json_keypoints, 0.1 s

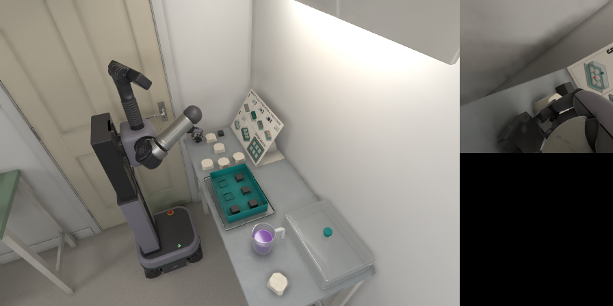R 372 176 24, 0 -1 -100, 95 30 0, 20, tips 13 16 105, 13 61 105, 5 36 59, -8 34 53. Base. Camera 132 -1125 1099, 24 69 -68, 93 -36 -3
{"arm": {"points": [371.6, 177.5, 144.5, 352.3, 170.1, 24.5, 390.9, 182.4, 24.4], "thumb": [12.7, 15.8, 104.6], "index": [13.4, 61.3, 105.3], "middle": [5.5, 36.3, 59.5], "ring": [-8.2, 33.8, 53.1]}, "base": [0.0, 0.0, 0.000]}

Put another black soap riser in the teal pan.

{"arm": {"points": [374.2, 165.5, 187.9, 362.5, 161.4, 67.9, 387.2, 168.5, 68.0], "thumb": [13.8, 30.5, 101.6], "index": [14.4, 46.3, 102.3], "middle": [5.5, 36.3, 56.5], "ring": [-8.2, 33.8, 51.9]}, "base": [0.0, 0.1, 0.000]}
